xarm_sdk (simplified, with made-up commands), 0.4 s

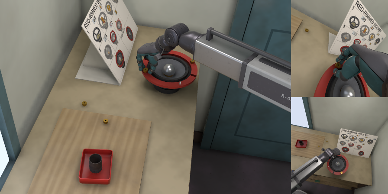R 747 -252 118, -3 -1 -100, 96 -27 -2, 23, tips 15 28 122, 24 66 123, 6 67 122, -9 31 78, -18 32 70. Base. Camera 383 818 1059, 23 -68 -70, -92 -37 7
arm.set_servo_cartesian([746.6, -252.0, 117.6, -178.7, 0.8, 74.6])
arm.set_gripper_position(213)
arm.move_thumb(15.0, 28.3, 121.7)
arm.move_index(23.7, 66.4, 123.2)
arm.move_middle(6.2, 66.8, 122.3)
arm.move_ring(-8.5, 31.4, 78.2)
arm.move_little(-18.2, 32.4, 70.0)
base.move(0.0, 0.0, 0.0)

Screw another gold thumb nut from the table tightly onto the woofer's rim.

arm.set_servo_cartesian([747.8, -253.5, 116.8, -179.5, -0.4, 124.1])
arm.move_thumb(15.1, 27.8, 121.7)
arm.move_index(23.7, 67.0, 122.7)
arm.move_ring(-9.1, 31.0, 77.8)
arm.move_little(-17.9, 32.8, 70.2)
